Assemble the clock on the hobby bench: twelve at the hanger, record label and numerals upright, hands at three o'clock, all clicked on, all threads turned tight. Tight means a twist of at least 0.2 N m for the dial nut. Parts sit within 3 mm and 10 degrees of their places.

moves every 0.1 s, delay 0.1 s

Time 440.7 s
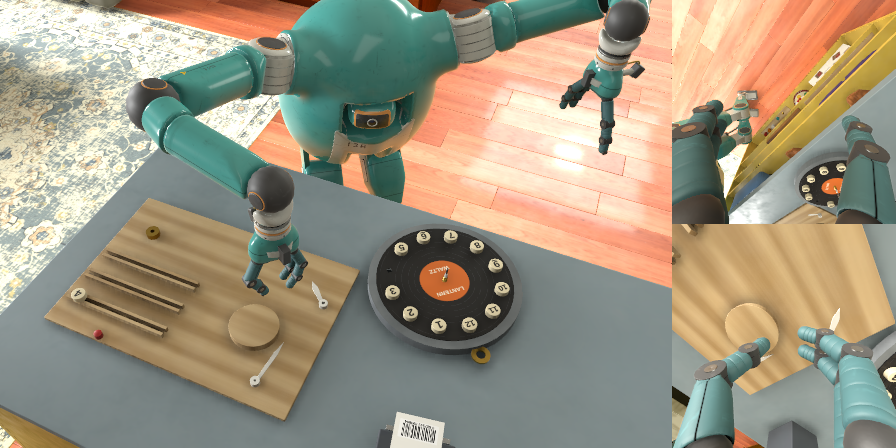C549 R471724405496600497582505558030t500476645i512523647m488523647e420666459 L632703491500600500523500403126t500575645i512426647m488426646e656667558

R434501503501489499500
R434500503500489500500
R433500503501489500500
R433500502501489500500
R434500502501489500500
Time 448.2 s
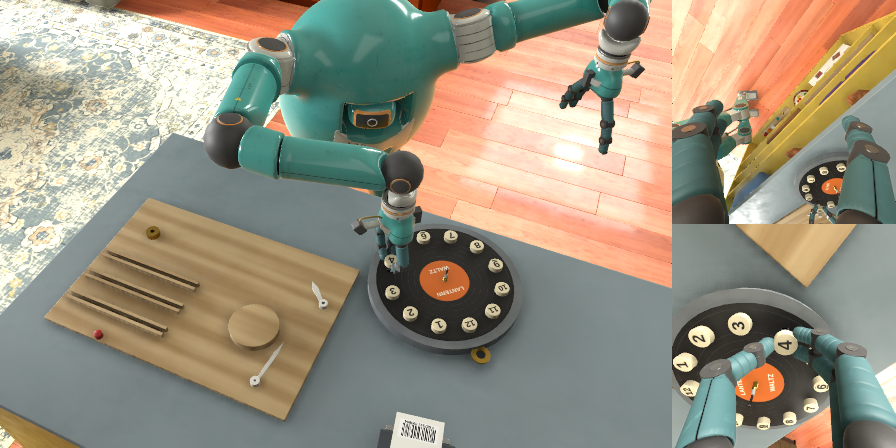C549 R530733425500600500470501595018t500482645i512518646m488516646e457674443 L632703491500600500523500403126t500575645i512426647m488426646e656666558

hold
hold
R499501499501499500500
R498503498502499500500
R498505499e500499500
R499506500
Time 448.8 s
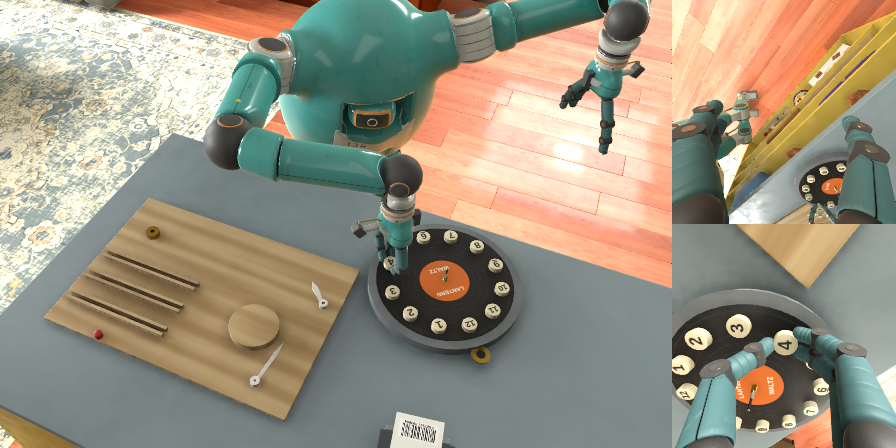C549 R529734425500600501469499595018t500482645i512518646m488516646e457675442 L632703491500600500523500403126t500575645i512426647m488426646e656666558

R500506500
R500506500
R500505500
R500503500
hold
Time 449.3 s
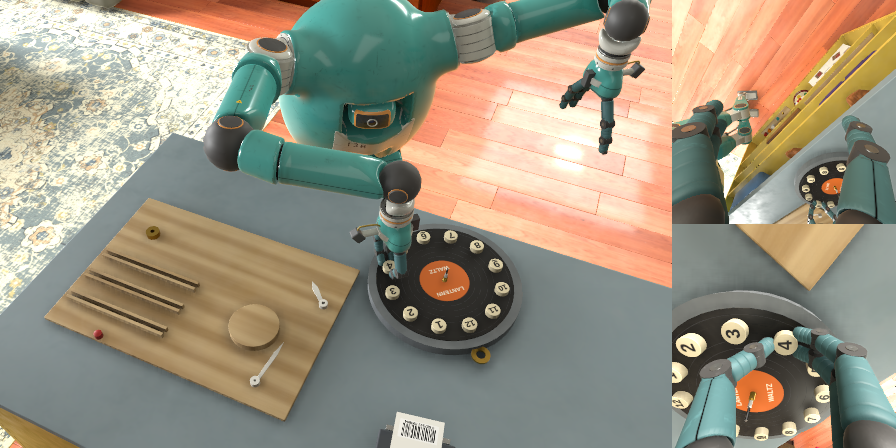C549 R529737425500600501469499595018t500482645i512518646m488516646e457675442 L632703491500600500523500403126t500575645i512426647m488426646e656667558

hold
Rt500507497i500494498m500494498
Rt500502499i500498499m500498499
Rt500499500i500501500m500501500
Rt500498500i500502500m500502500
Rt500497500i500503500m500503500
Ri500503500m500503500
Rt500498500i500502500
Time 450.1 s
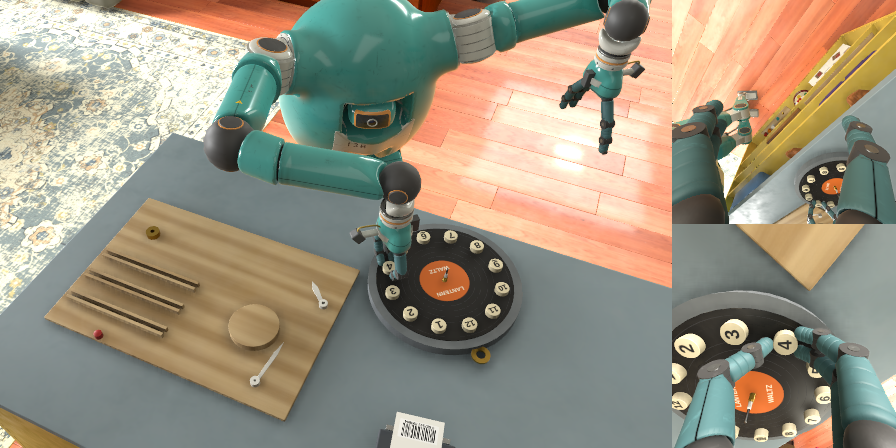C549 R529738425500600501469499595024t500479645i512520646m488519646e457675442 L632703491500600500523500403126t500575645i512426647m488426646e656667558

hold
R500499500
R500494500498500500500
R500489499496500500500m500502500
R502489494495500499500i500501500
R503493489495500498500t500499500
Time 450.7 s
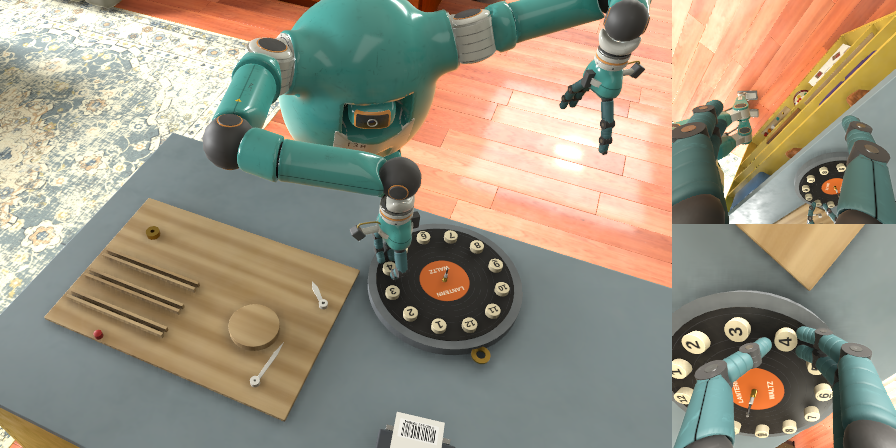C549 R529735424501600497469503595027t500477645i512522646m488521647e456673443 L632703491500600500523500403126t500575645i512426647m488426646e656667558

R503498489496500498500
R502503492497500499500
R500509497
R498513500499500500500
R496517502t500500501i500501501
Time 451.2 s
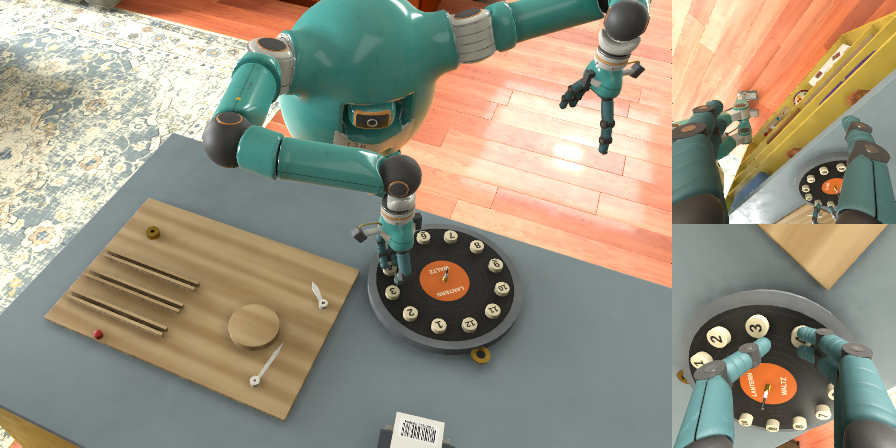C549 R530734420503600492469509595028t500476645i512521646m488521646e456674443 L632703491500600500523500403126t500575645i512426647m488426646e656667558

R495520501m500502502
R496519499i500505503m500505503
Ri500507504m500507504
Ri500508505m500508505
Ri500509505m500510505
R497516498t500498499i500512505m500513505
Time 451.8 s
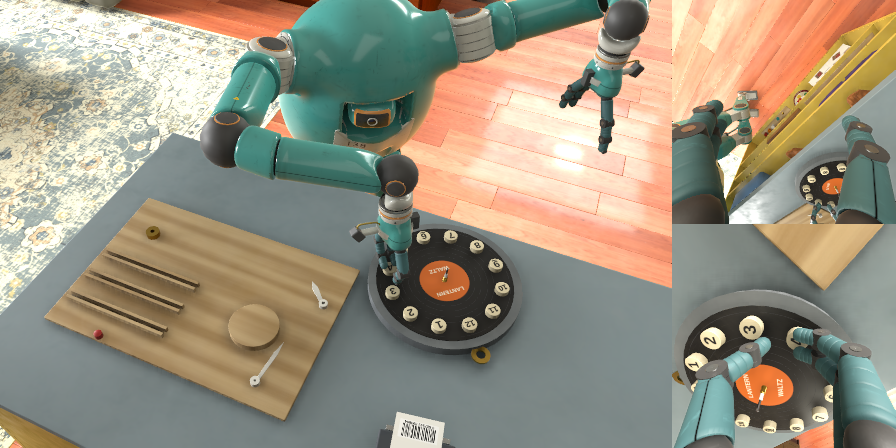C549 R530735421504600492469509595024t500476646i512518644m488518644e455674443 L632703491500600500523500403126t500575645i512426647m488426646e656667558

R498509499i500514505m500514505
R500501500t500498500i500515506m500515506
R499494501i500515505m500515505
R497489503500498500500i500514503m500514503
R491484504500494500500i500507500m500507500
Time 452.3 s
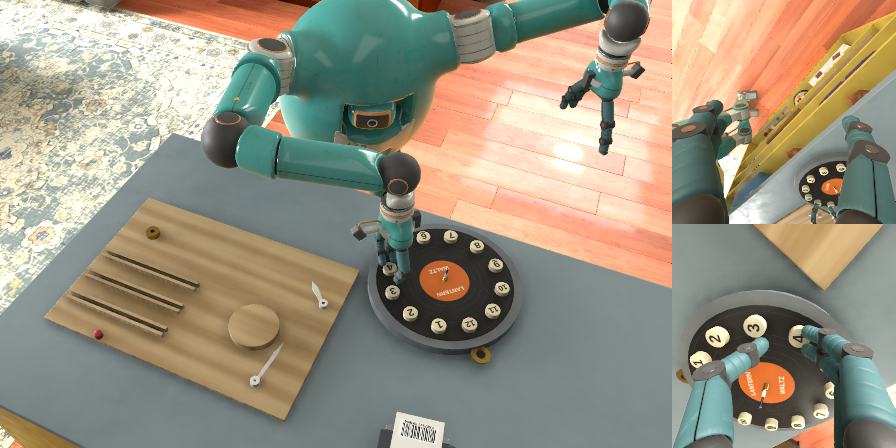C549 R530733421503600492469508595039t500474646i512530649m488530650e456673443 L632703491500600501523501403126t500575645i512426647m488426646e656667558

R483483505500489500500i500495498m500495498
R466489508500484500500i500491497m500491497
R450496512501481501500
R440500514502480501500e442497521
R436501515502480501500
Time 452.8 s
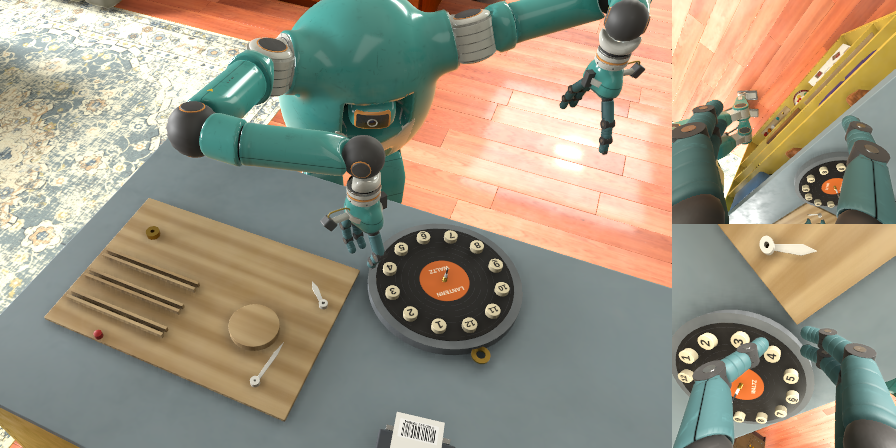C549 R513728426504600493446508584034t500474646i512526647m488526647e441671447 L632703491500600500523500403126t500575645i512426647m488426646e656667558

R435500516501480501500i500499500
R436500516501480501500
R436500516501480501500
R435500516501480502500
R435500516501480502500
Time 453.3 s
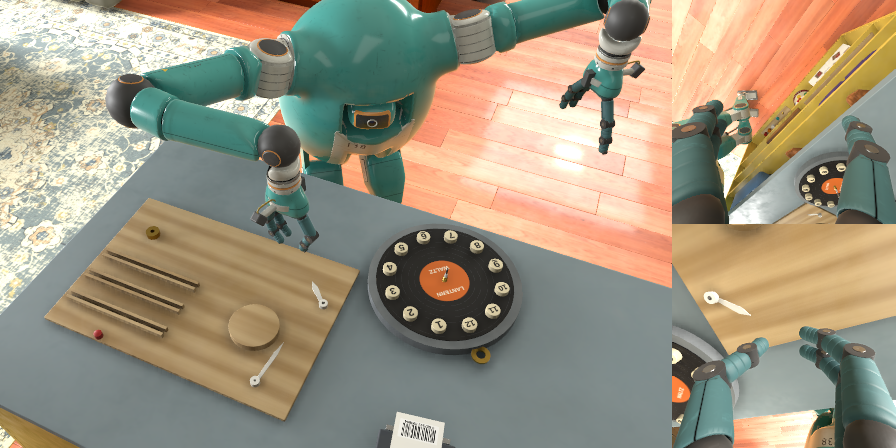C549 R478728434505600496419506558034t500474646i512525647m488525647e410671466 L632703491500600500523500403126t500575645i512426647m488426646e656667558

R436501515501480501500
R436500515501480501500
R435500515501480502500
R435500516501480502500
R436500516500479502500e487497552
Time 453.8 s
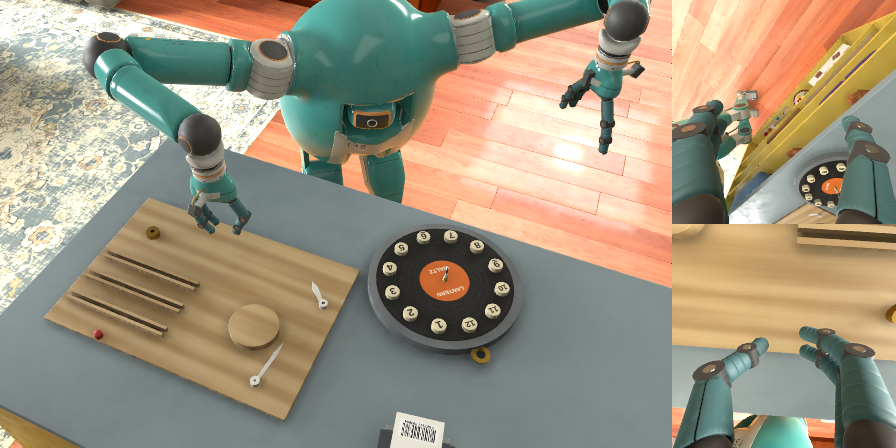C549 R443728443503600499403503525034t500474646i512525647m488525647e392668496 L632703491500600500523500403126t500575645i512426647m488426646e656667558

R436500516500479502500e491500548
R438501515500479501500e495501543
R444505514501480502500e498501534
R455507511500481502500
R472514506500486501500
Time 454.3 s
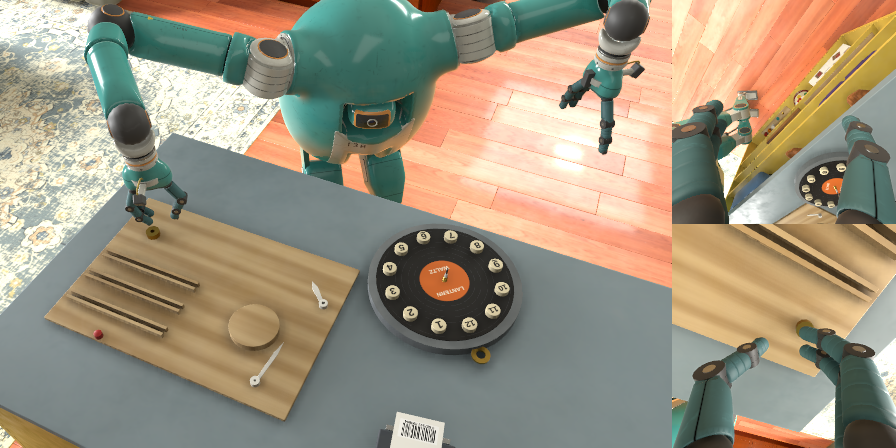C549 R411729451501600500401502488033t500474646i512525647m488525647e388667521 L632703491500600500523500403126t500575645i512426647m488426646e656667558

R486518503500491501500
R496516501
R500510500
hold
R500501500
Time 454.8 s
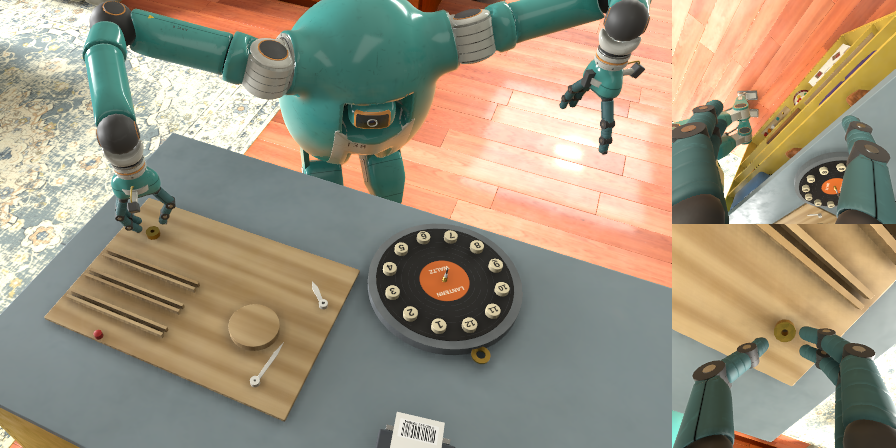C549 R405736452501600500403501477033t500474646i512525647m488525647e388667524 L632703491500600500523500403126t500575645i512426647m488426646e656667558

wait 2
R501504499
R501508498
R500511498
R500512499
R500510500
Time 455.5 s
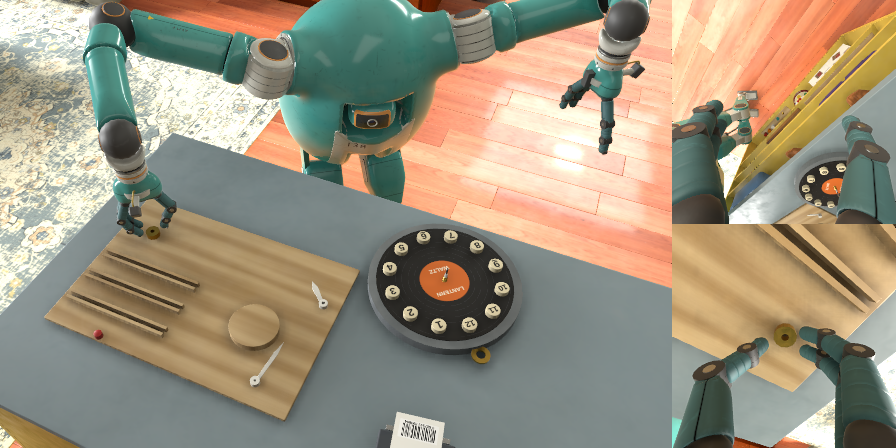C549 R405739451500600500403501477033t500474646i512525647m488525647e388667523 L632703491500600500523500403126t500575645i512426647m488426646e656667558

R500506501
R500503500
hold
hold
hold
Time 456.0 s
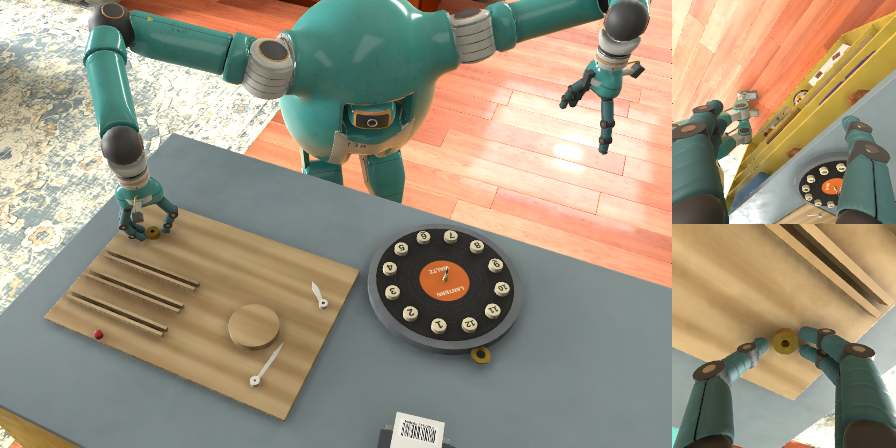C549 R405742451501600500403501477033t500474646i512525647m488525647e388667522 L632703491500600500523500403126t500575645i512426647m488426646e656667558

Rt500509500i500492500m500492500
Rt500502500i500499500m500499500
Rt500506498i500495499m500495499
Rt500511496i500491497m500491497
Rt500514495i500489497m500489497
hold
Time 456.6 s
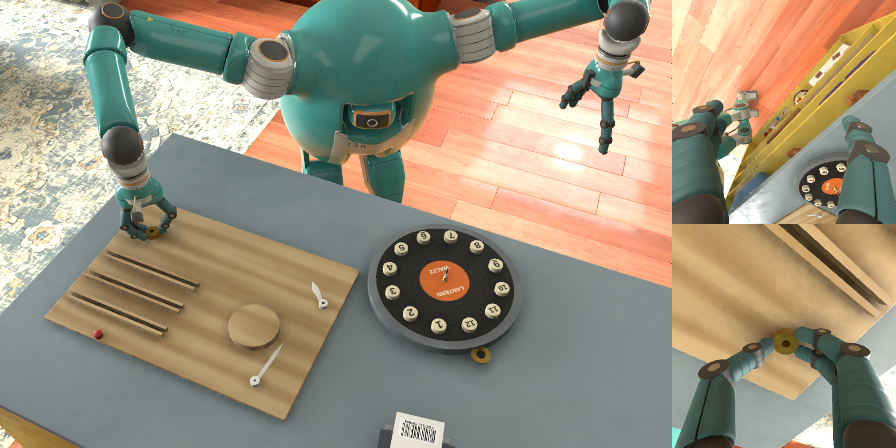C549 R405742451501600500403501477019t500482644i512520646m488518645e388667522 L632703491500600500523500403126t500575645i512426647m488426646e656667558

Rt500508498i500491498m500495499
Rt500506498i500493498m500496499
hold
hold
R500497500
R500491500e499503503
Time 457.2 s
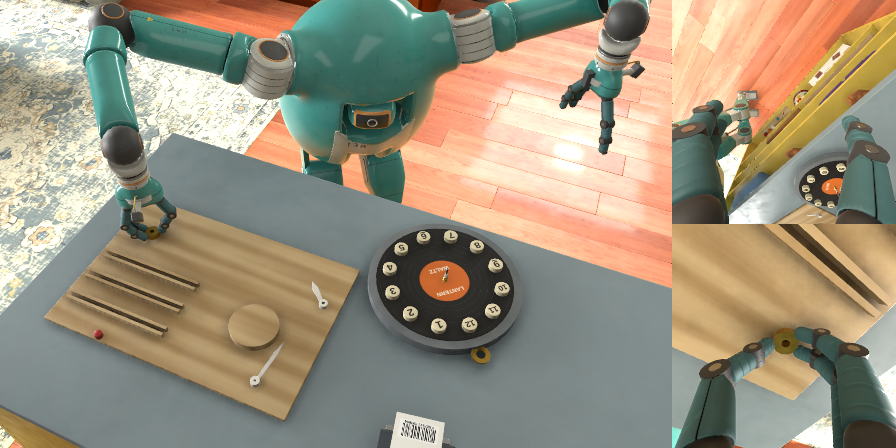C549 R405742451501600500403501477020t500481645i512519646m488518646e388667522 L632703491500600500523500403126t500575645i512426647m488426646e656667558

R500480500e499503505
R500467500e499502506
R500462500t500508498i500492498
R500466500t500509497i500491497m500495498
R500478500t500510496m500494498
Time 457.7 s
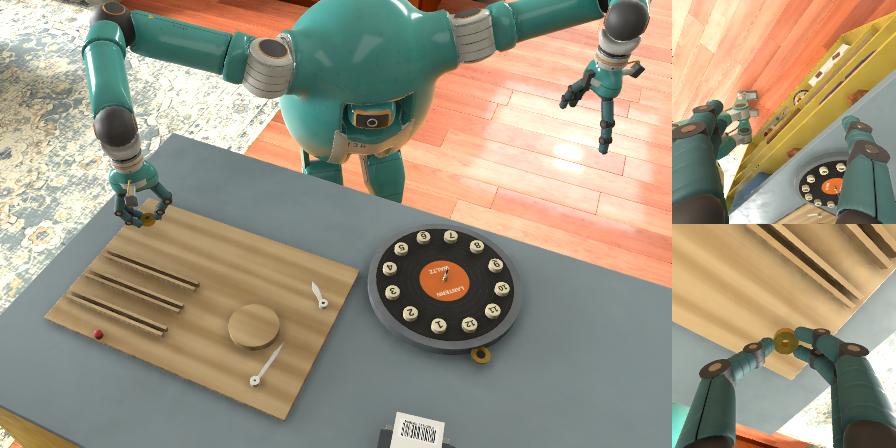C549 R405729451500600500403500477020t500481645i512519646m488518646e388668524 L632703491500600500523500403126t500575645i512426647m488426646e656666558

R500490500t500511496i500490497m500493498
Ri500489497
hold
R500500500
hold
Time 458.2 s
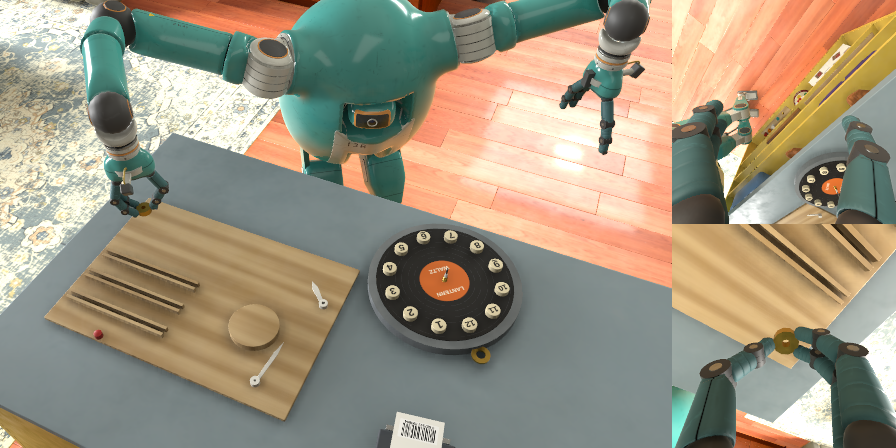C549 R405724452501600500403501477019t500482645i512519647m488517646e388667524 L632703491500600500523500403126t500575645i512426647m488426646e656667558

hold
B500500503
B500501514
B499502528
B498502543
B497502555
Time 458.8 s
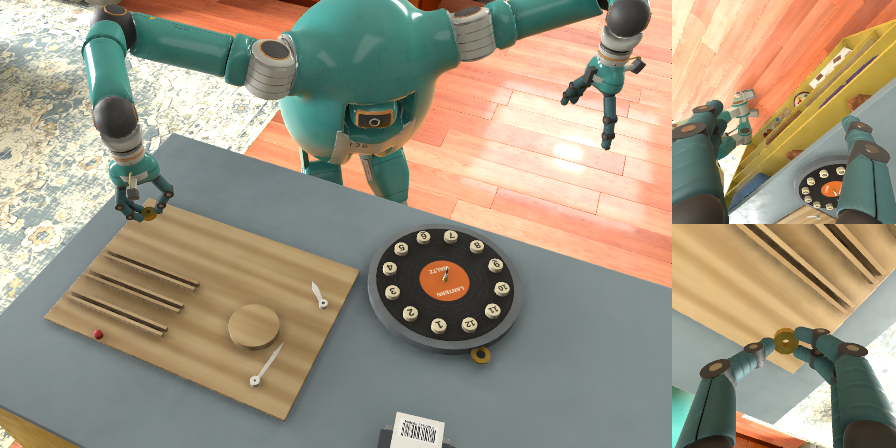C549 R410724447501600500404501473019t500482645i512519647m488517646e390667519 L635703496500600501527500404126t500575645i512426647m488426646e656667564

Rt500507498i500492497m500496499 B497503564
B497503570
B497503573
B497504573
B497504569
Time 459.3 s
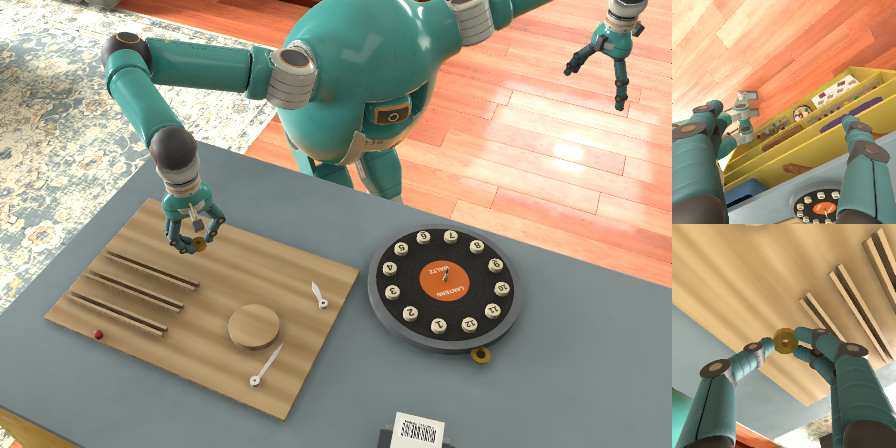C549 R440724427500600500413501451020t500481645i512519646m488517646e403667492 L647703528500600500549500413126t500575645i512426647m488426646e651667598

B497503562
B497502553
B498502541
B499501526
B500500511
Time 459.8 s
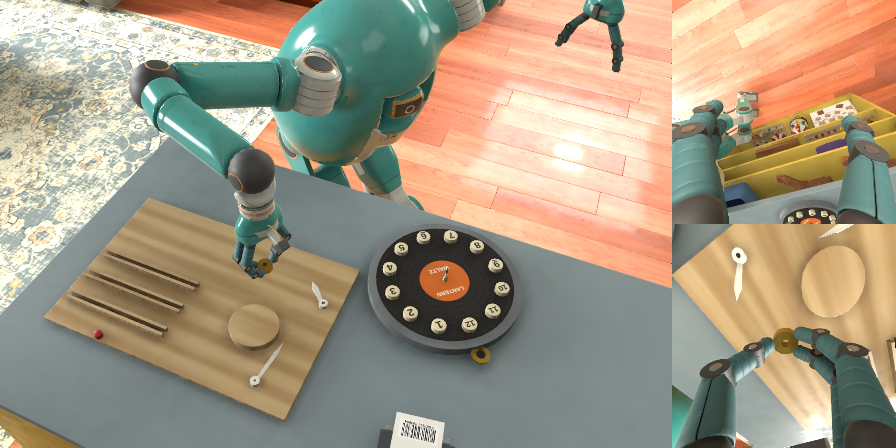C549 R471724415500600501426501433020t500481645i512519646m488517646e421667471 L651703559500600500567500426126t500575645i512426647m488426646e640667629

hold
hold
hold
hold
R503493500500494500500
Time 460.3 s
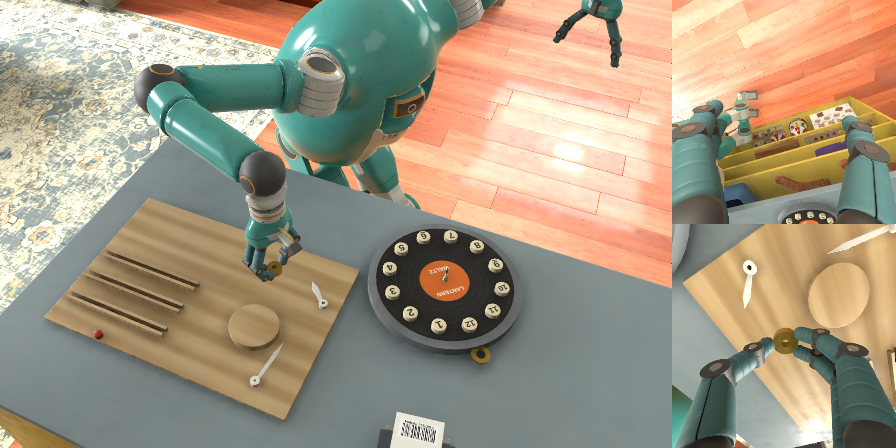C549 R474724415500600500427501432020t500481645i512519646m488517646e423667469 L652703561500600500568500427126t500575645i512426647m488426646e639667631

R509487500500487500500
R522486501500477500500
R535489502500468500500
R547494503500464500500
R553497503500463500500t500509497
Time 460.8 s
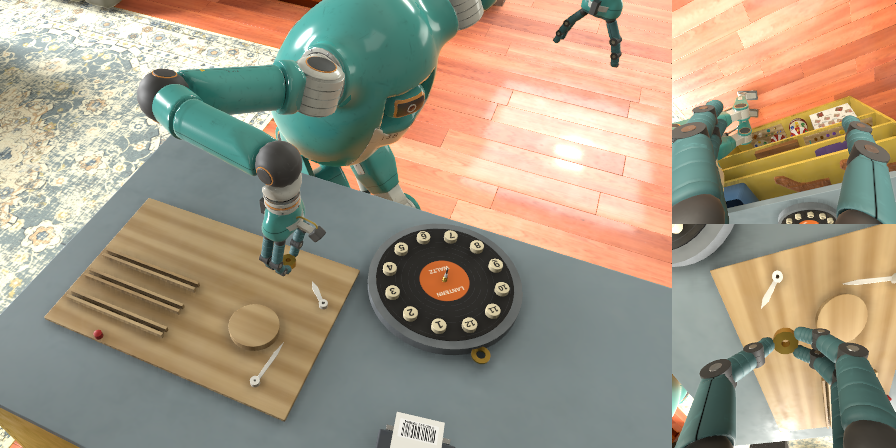C549 R483718415500600500452500412020t500481645i512519646m488517646e426667463 L651703561500600500568500427126t500575645i512426647m488426646e639667631

R555499503500463500500t500510496i500491497m500495498
R556500503500463499500t500511496i500490497m500493498
R556500503500464499500t500512496i500489497
R555500503500464499500t500510496i500491497m500495498
R555500503500464500500t500507497i500492497m500496499
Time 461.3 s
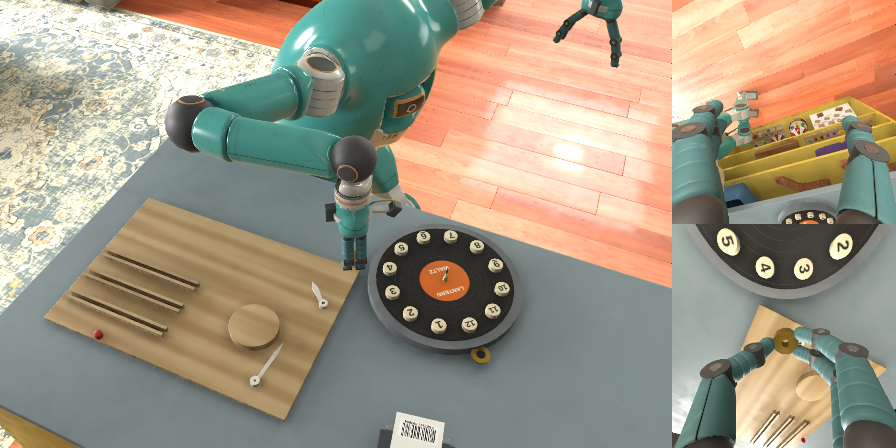C549 R512718417500600500519500402019t500482645i512519646m488517646e443668444 L652703561500600500568500427126t500575645i512426647m488426646e639667631

R555500503500463500500t500508497i500491497e546500474
R555500504500463499500t500509497i500490497m500494499
R554499504500464499500t500511496m500493498
R549502503500464500500i500489497
R541504502499465499500t500508498i500492498m500496499
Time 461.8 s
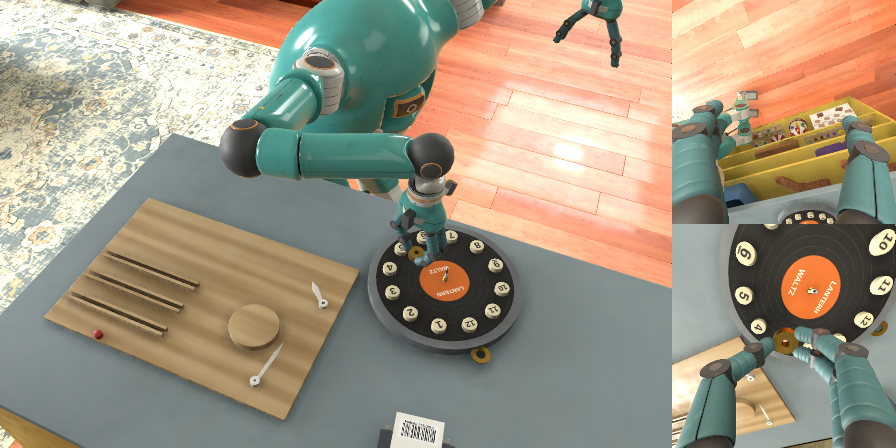C549 R544717419500600501581500442019t500482645i512519646m488517646e474669429 L652703561500600500568500427126t500575645i512426647m488426646e639667631

R526507501500473499500t500508497i500491497
R513510501500482500500t500510497i500490497m500495498
R505511500500491500500t500508497i500492497m500496498
R501512500
R500511500500500499500
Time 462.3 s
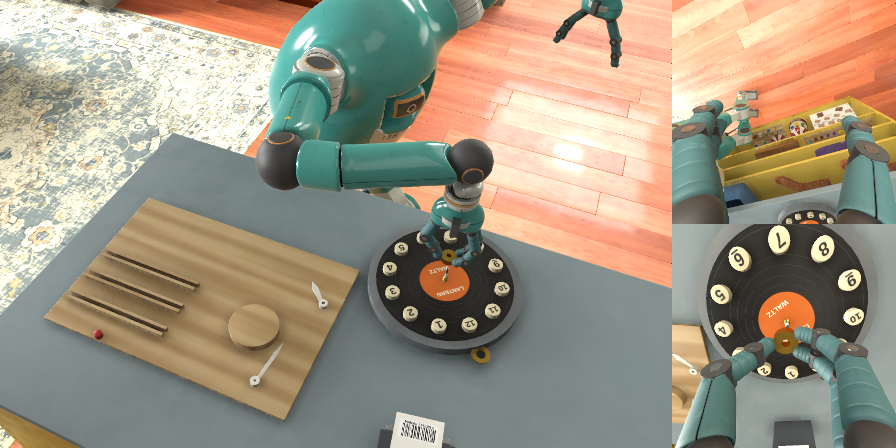C549 R555721419500600500597500474019t500482645i512519647m488517646e481671427 L652703561500600500568500427126t500575645i512426647m488426646e639667631

R500509500m500496499
R500506500
R500503500
R500501500
hold
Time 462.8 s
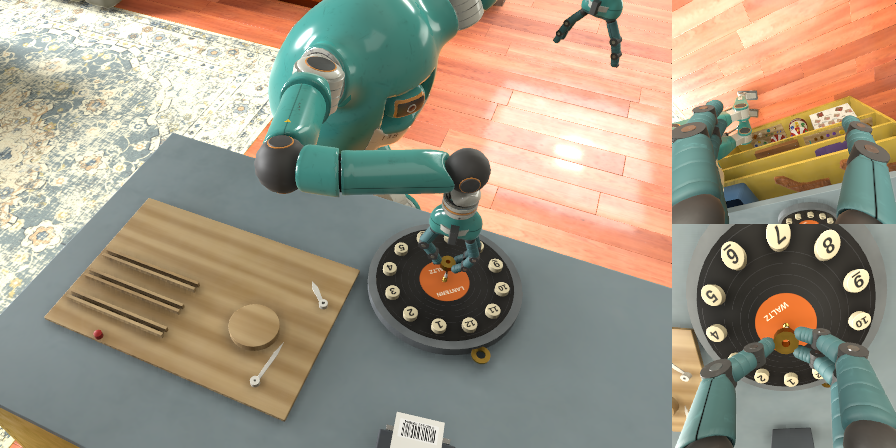C549 R555726419501600500597500474020t500482645i512519646m488518646e480673427 L652703561500600500568500427126t500575645i512426647m488426646e639667631

hold
R500502500
R501504500
R501508500
R500511500
R500513500
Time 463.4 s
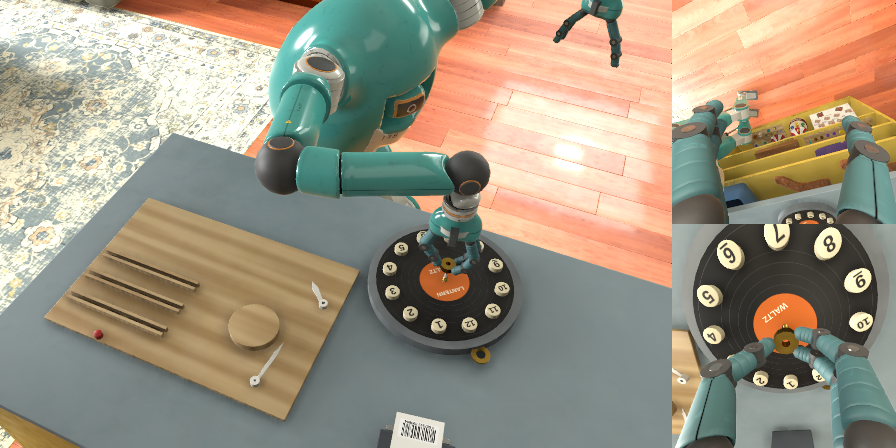C549 R555728419501600500597499474019t500482645i512519646m488518646e480674427 L652703561500600500568500427126t500575645i512426647m488426646e639667631

R500513500e500500500
R500513500
R500511500
R500510500
R500507500
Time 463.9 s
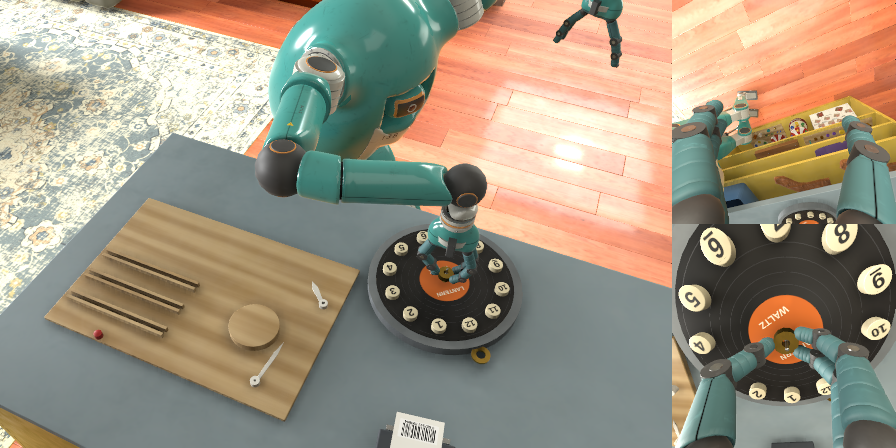C549 R555735419500600500597500474019t500482645i512519646m488518646e480675426 L652703561500600500568500427126t500575645i512426647m488426646e639666631

R500504500
Ri500491497
Rt500509496i500490497m500494498
Rt500511496i500489497m500493498
R500502500500504500500
R500502501500523500500i500490497
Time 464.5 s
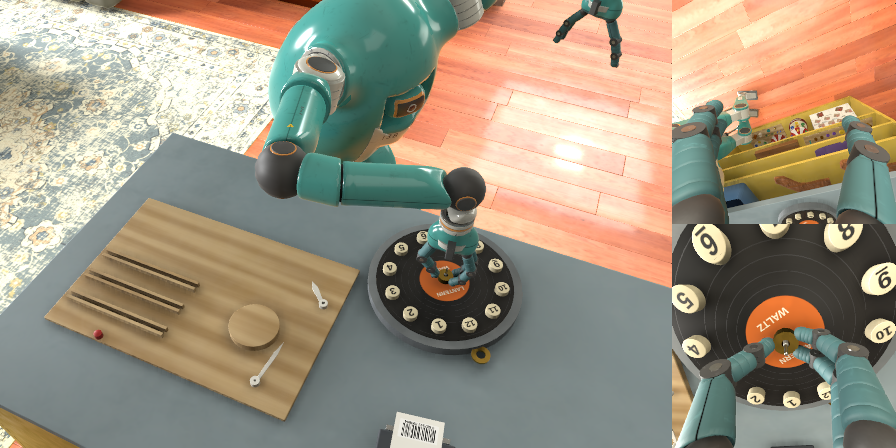C549 R555736419501600500596499474019t500482645i512519646m488517646e480675426 L652703561500600500568500427126t500575645i512426647m488426646e639666631

R500502501500544501500t500510496m500494498
R500502501500554501500
R500502501500557500500e501496501
R500502501501557500500
R501501501501557500500t500510497i500491497m500495499
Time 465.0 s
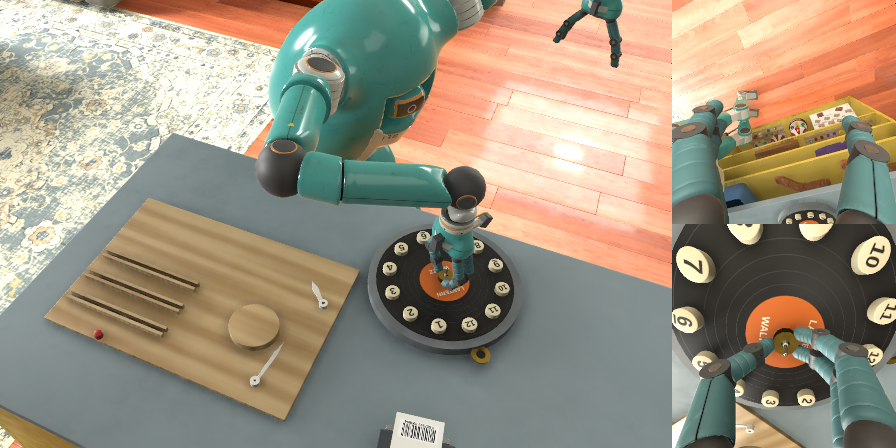C549 R555736419501600499545499411019t500482645i512519646m488517646e480675426 L652704561500600500568501427126t500575645i512426647m488426646e639667631

R501502500500557500500
R501502500500557500500
R501502500501557500500e504497500
R501502500501557500500
R501502499500558500500
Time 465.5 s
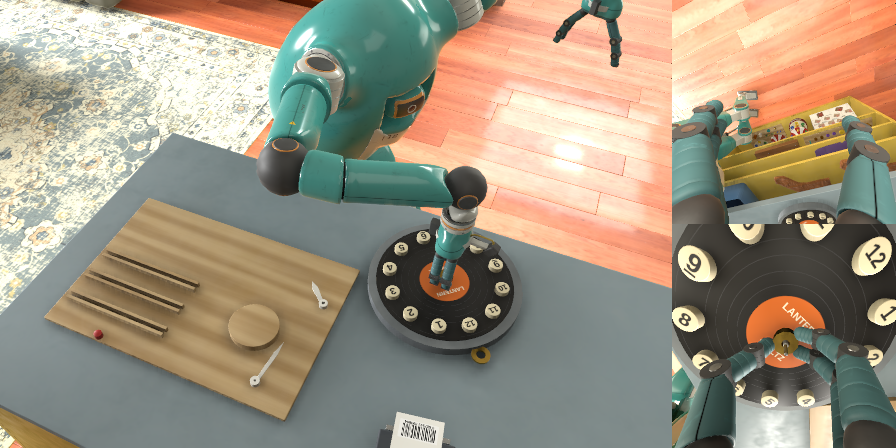C549 R556736420501600500438501422019t500482645i512519646m488517646e481673426 L652703561500600500568500427126t500575645i512426647m488426646e639666631

R501502499500557501500
R501501499500557501500e501495501
R500502498500557500500
R500501498500557500500
R499501498500557500500
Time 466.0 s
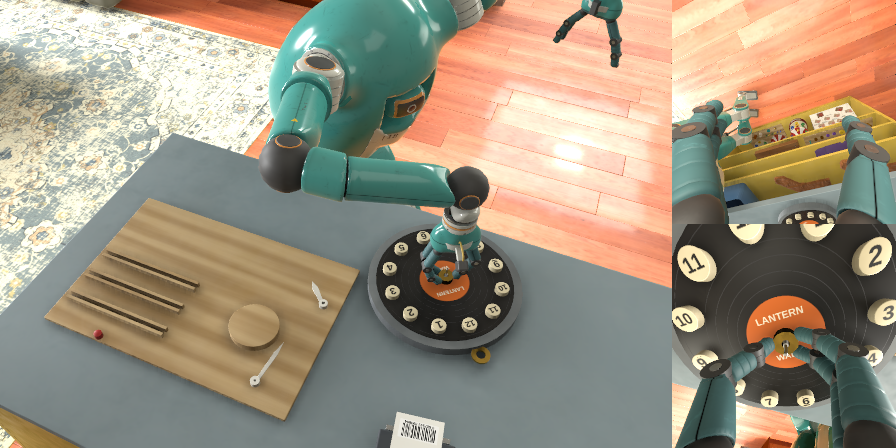C549 R556736419500600500400500504019t500482645i512519646m488517646e482672427 L652703561500600500568500427126t500575645i512426647m488426646e639667631

R499502498500557500500
R499501498500557500500e500496501
R499501499500557500500
R498502499500557500500
R498501499501557500500t500508497i500492498m500496499
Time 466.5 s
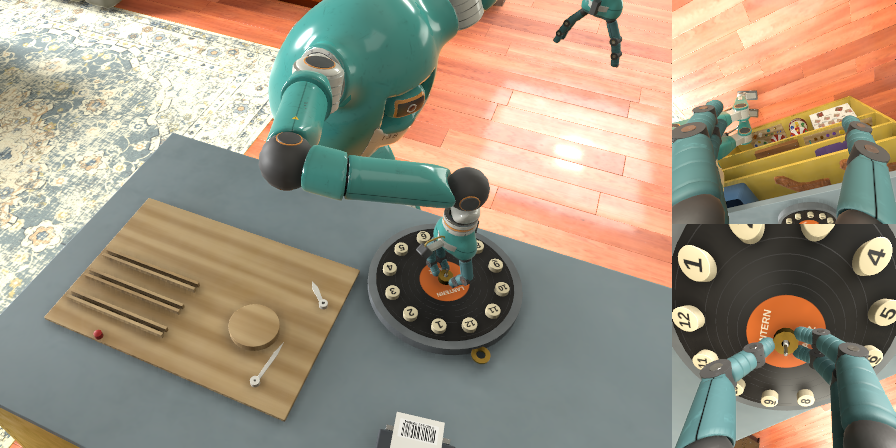C549 R556736419500600499454501589019t500482645i512519646m488517646e482671427 L652703561500600500568500427126t500575645i512426647m488426646e639667631

R498501499501557500500t500509497m500495499e499496501
R497501500500556500500i500491497m500495498
R497501500500556500500
R498501500500556500500t500508498i500492498m500496499
R498501500500557501500t500509497m500495499e499497501
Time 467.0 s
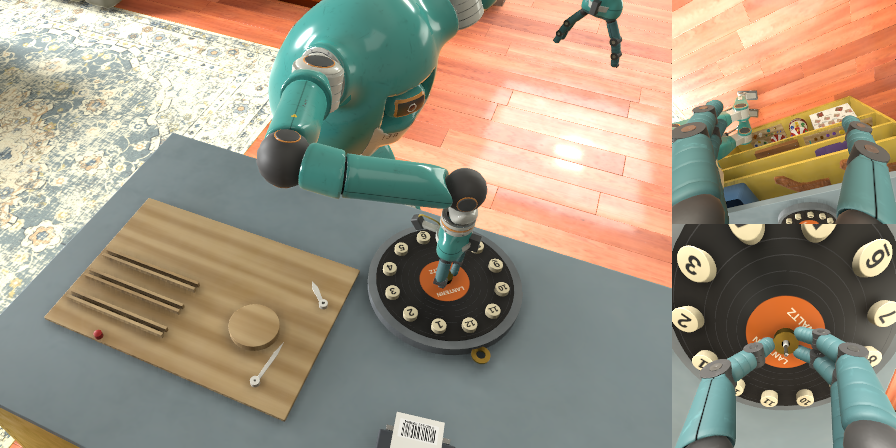C549 R555736419501600500562500579019t500482645i512519646m488517646e481670427 L652703561500600500568500427126t500575645i512426647m488426646e639666631

R498501500500557500500i500491497
R499501501500553500500m500494498
R499501501500533500500
R499501500500512500500
hold
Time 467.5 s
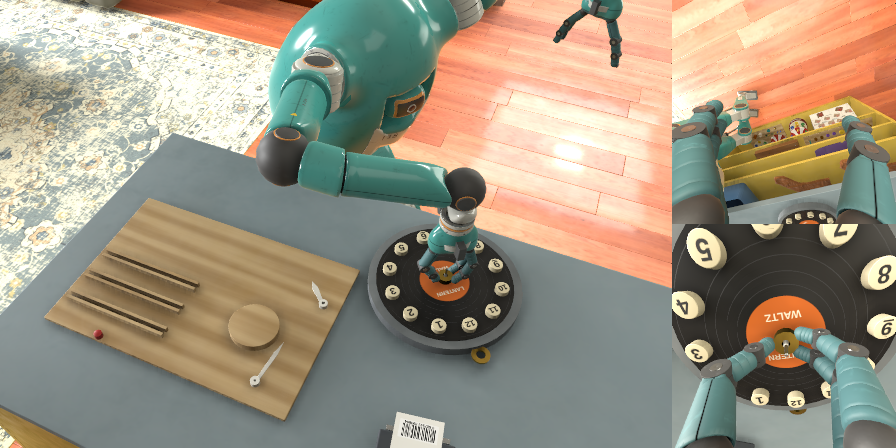C549 R555736419501600499598500519019t500482645i512519646m488518646e481669428 L652703561500600500568500427126t500575645i512426647m488426646e639667631

hold
Rt500505498i500495498m500497499
Rt500499500i500499500m500499500
R500501500t500498500i500501500m500501500
Rt500497500i500502500m500503500
Ri500502500m500502500
Rt500499500
R500500500500487500500e501496501
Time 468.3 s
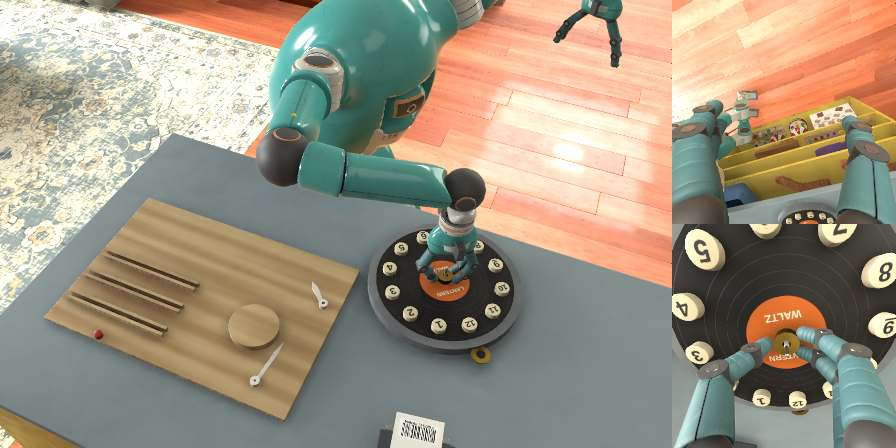C549 R555737419500600500598500519025t500479645i512522646m488520646e481669427 L652703561500600500568500427126t500575645i512426647m488426646e639667631

R501500499500465500500
R501499499500450500500
R501500499500444500500
R501500500500443500500t500499500i500499500
R501500500500443500500
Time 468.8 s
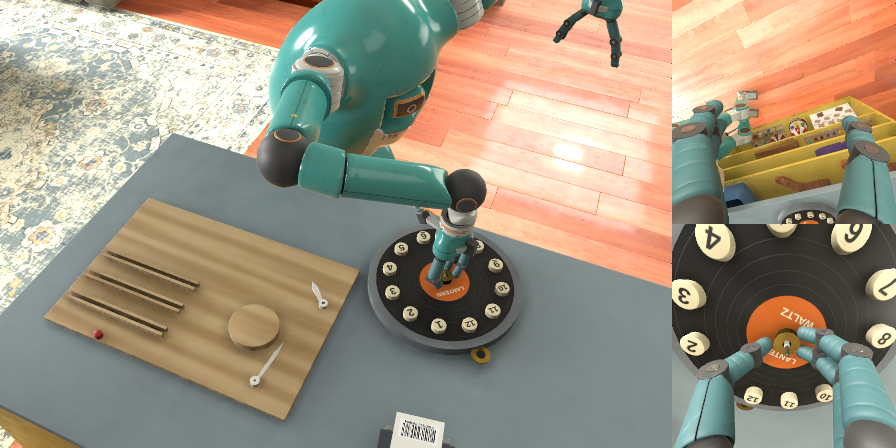C549 R555737418501600500550500587026t500478645i512522646m488520646e481670427 L652703561500600500568500427126t500575645i512426647m488426646e639667631

R501500500500443500500e502499500
R501500500500443500500
R501500500499443500500
R501501501500443500500
R501500501500443500500
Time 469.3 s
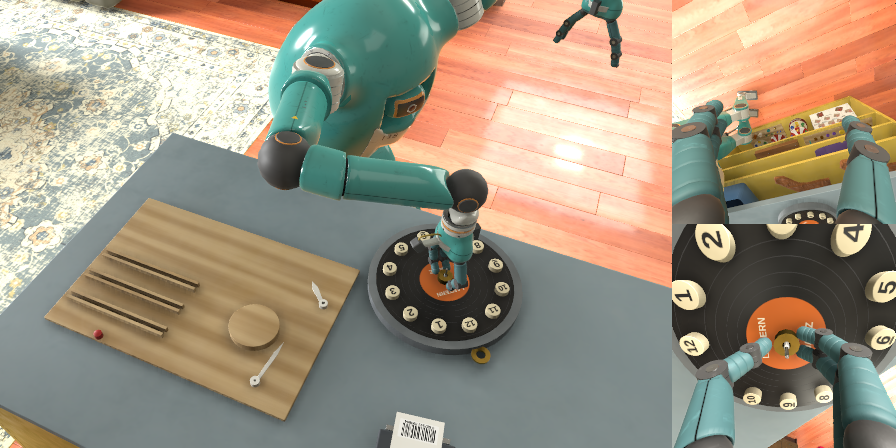C549 R556737418500600500459500591026t500478645i512522646m488521646e482671427 L652703561500600500568500427126t500575645i512426647m488426646e639667631

R500500501500444500500
R500500501500444500500e500500500
R500500501500443500500m500501500
R501499501500443500500
R500500501500443500500
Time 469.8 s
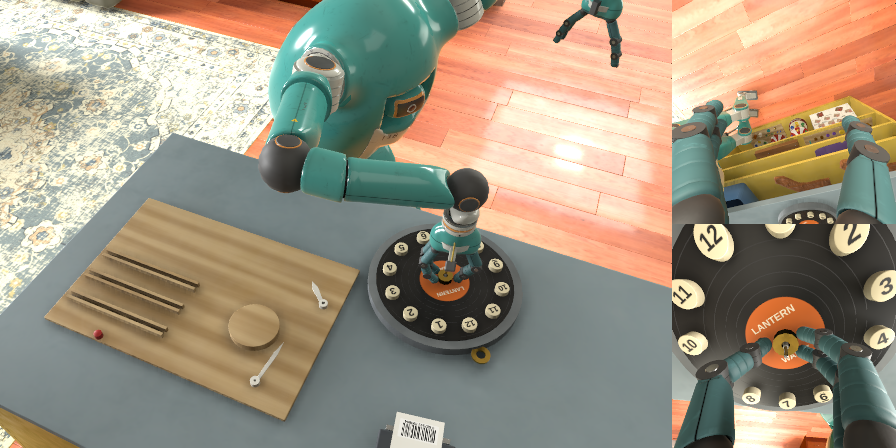C549 R556737419500600500400500510026t500478645i512522646m488521646e482672427 L652703561500600500568500427126t500575645i512426647m488426646e639667631

R499500501500443500500t500499500e499501500
R499500501500443500500
R499500501500443500500
R499501501500443500500
R499500500500444499500e499501500
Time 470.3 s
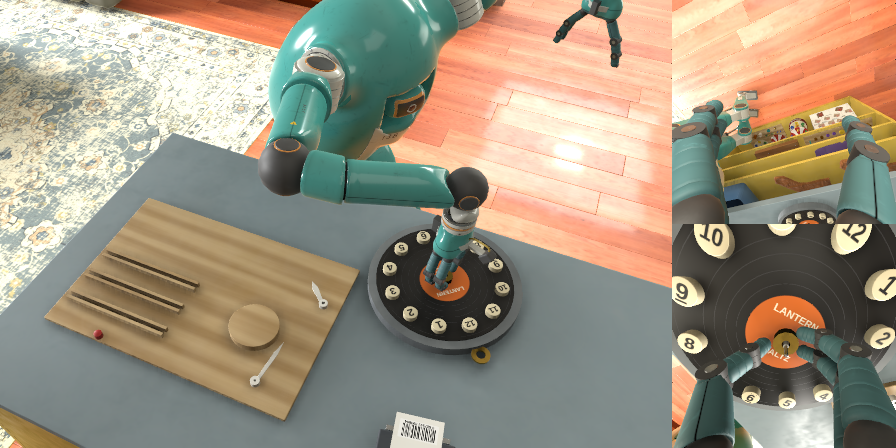C549 R556737420500600500442500418027t500477645i512522646m488522646e482674426 L652703561500600500568500427126t500575645i512426647m488426646e639666631

R499500500500444500500
R499500500500443500500
R499501500500443500500e499501500
R499500499500443500500
R499499499500443500500
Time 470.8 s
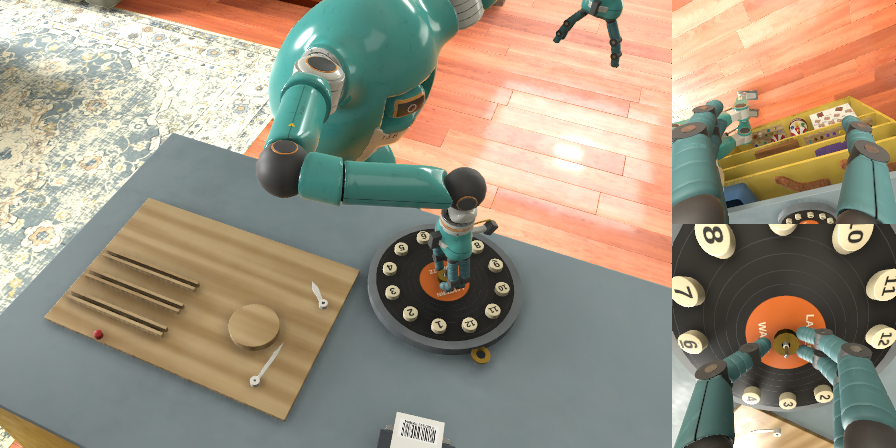C549 R555737419500600500542500409028t500477645i512522646m488522646e481675426 L652703561500600500568500427126t500575645i512426647m488426646e639666631

R500500499500443500500
R499500499500444500500e501500500
R500500499500456500500
R500500499500478500500
hold
